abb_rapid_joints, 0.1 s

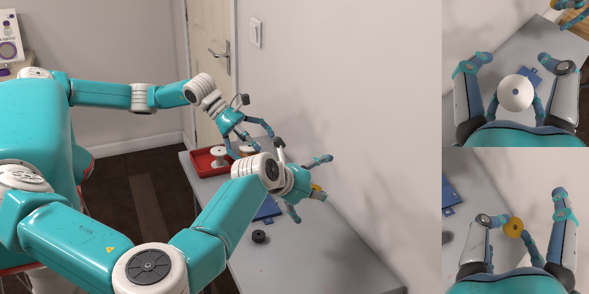R joints 63 73 -55 105 -119 44 -52, 615 -285 168, 76 30 -58, 35 -94 -2, 29, tips 0 -21 123, 76 0 122, 0 21 122, -76 0 122. L joints 69 21 -44 89 -128 65 -26, 572 -61 159, 49 -60 -63, -26 -79 55, 81, tips 0 54 123, 54 0 123, 0 -41 124, -41 0 123. Torso joints 418. Base. Camera 211 -918 711, 26 82 -51, 95 -32 -4
T_ROB_R: MoveAbsJ [63.4,72.7,-55.1,105.1,-119.2,43.5,-52.5], vmax, fine, tool0;
T_ROB_R: g_MoveTo 29.1;
T_ROB_R: Set_thumb [0.0,-21.5,122.7];
T_ROB_R: Set_index [75.9,0.0,121.8];
T_ROB_R: Set_middle [0.0,21.0,122.4];
T_ROB_R: Set_ring [-75.7,0.0,122.0];
T_ROB_L: MoveAbsJ [69.2,21.3,-44.3,88.6,-128.1,64.6,-26.5], vmax, fine, tool0;
T_ROB_L: g_MoveTo 81.2;
T_ROB_L: Set_thumb [0.0,53.8,123.1];
T_ROB_L: Set_index [54.0,0.0,123.2];
T_ROB_L: Set_middle [0.0,-40.7,123.6];
T_ROB_L: Set_ring [-41.1,0.0,123.4];
Set_torso [417.6];
Set_base [0.0,0.0,0.0];

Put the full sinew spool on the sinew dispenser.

T_ROB_R: MoveAbsJ [63.6,72.7,-55.0,105.1,-119.1,43.6,-52.5], vmax, fine, tool0;
T_ROB_R: g_MoveTo 14.1;
T_ROB_R: Set_thumb [0.0,-5.0,114.8];
T_ROB_R: Set_index [75.8,0.0,121.9];
T_ROB_R: Set_middle [0.0,-1.9,110.6];
T_ROB_R: Set_ring [-75.3,0.0,122.1];
T_ROB_L: MoveAbsJ [70.1,17.6,-45.0,88.4,-131.5,66.0,-23.3], vmax, fine, tool0;
T_ROB_L: g_MoveTo 66.8;
T_ROB_L: Set_thumb [0.0,53.7,123.2];
T_ROB_L: Set_index [54.1,0.0,123.2];
T_ROB_L: Set_middle [0.0,-33.3,122.8];
T_ROB_L: Set_ring [-34.0,0.0,122.7];
Set_torso [416.6];
Set_base [0.1,0.0,0.0];
